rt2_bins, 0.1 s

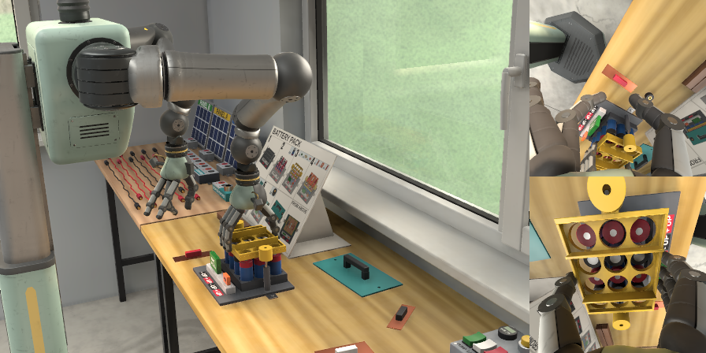R 418 0 109, 0 0 -100, -100 1 0, 117, tips 0 -69 145, 23 65 147, 0 66 147, -23 66 147. L 300 214 145, 0 0 -100, 87 50 0, 33, tips 0 26 144, 23 -102 129, 0 -25 146, -23 -103 129. Base. Camera -126 -1478 754, 35 89 -29, 92 -38 -4

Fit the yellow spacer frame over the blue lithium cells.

0 128 128 126 128 128 128 48 128 128 128 128 128 128 128 128 128 128 128 128 128 128 128 128 128 128 188 128 128 128 128 128 128 128 128 128 128 128 128 128 128 128
